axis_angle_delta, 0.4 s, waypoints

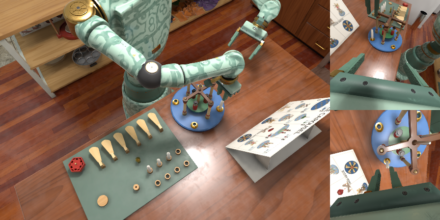R 527 5 931, 1 0 -100, -96 27 -1, 26. L 454 256 944, -6 -77 -63, -100 9 0, 110. Base. Camera 716 -517 1765, -35 33 -88, 75 66 -5

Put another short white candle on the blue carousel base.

right position: -0.9 -10.7 1.8; rotation: 0.20 0.98 -0.04 0.4
left position: 0.0 0.0 0.0; rotation: 0.95 -0.19 0.24 0.1
base: 0.0 0.0 0.0
